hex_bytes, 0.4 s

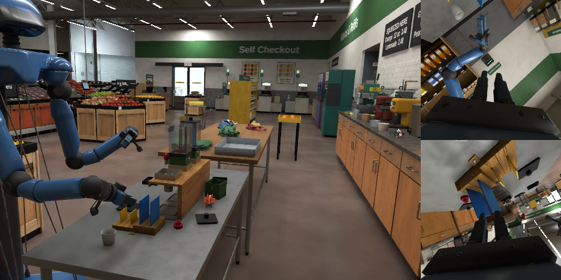R -309 475 1216, 40 50 77, -79 -24 57, 19. L -404 296 1500, 11 7 -99, 65 -76 2, 18. Base. Camera 634, 0 18 98, 100 -3 0

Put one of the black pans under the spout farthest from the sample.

6037D097D768A54590CB0A1471A5576629EE5D6CE8800800800
